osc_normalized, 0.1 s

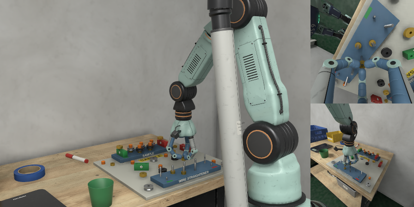R 309 38 73, 0 0 -100, 100 4 -1, 12, tips 0 -14 132, 12 7 133, -12 7 132. Base. Camera -599 803 509, 80 -57 -19, -58 -81 -2

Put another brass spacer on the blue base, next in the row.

[-0.003, -0.006, -0.013, 0.000, 0.000, 0.000, 1.00, 0.000, 0.000, 0.000, 0.000, 0.000, 0.000, 0.000, 0.000, 0.000, 0.000, 0.000, 0.000]
